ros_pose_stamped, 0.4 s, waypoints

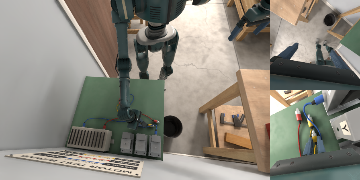R 593 -276 19, 16 31 -94, 88 -47 0, 15. L 374 283 371, 0 0 -100, 0 -100 0, 110. Base. Camera 718 -259 838, -41 0 -91, 22 97 -10
right_pose: {position: {x: 0.5930, y: -0.2759, z: 0.0191}, orientation: {x: -0.845, y: -0.504, z: -0.151, w: 0.093}}
right_gripper: {position: 0.0147}
left_pose: {position: {x: 0.3744, y: 0.2833, z: 0.3706}, orientation: {x: -1.000, y: 0.000, z: 0.000, w: 0.000}}
left_gripper: {position: 0.1100}
base: {forward: 0.0000, left: 0.0000, turn_left: 0.000}

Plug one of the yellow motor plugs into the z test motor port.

right_pose: {position: {x: 0.5912, y: -0.2824, z: 0.0577}, orientation: {x: -0.877, y: -0.447, z: -0.153, w: 0.082}}
right_gripper: {position: 0.0000}
